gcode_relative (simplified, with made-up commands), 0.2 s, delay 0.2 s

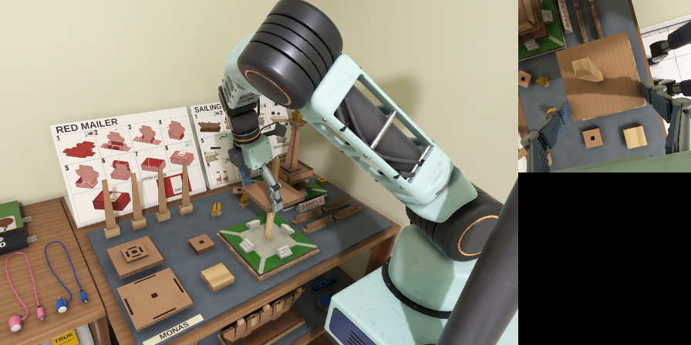R 458 36 188, -1 -31 -95, -100 0 1, 119. Base. Camera -141 525 674, 69 -55 -48, -59 -81 8

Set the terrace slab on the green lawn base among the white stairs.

G91 G1 X0.0 Y-0.1 Z-39.5 A0.0 B0.0 C0.0 S115.3
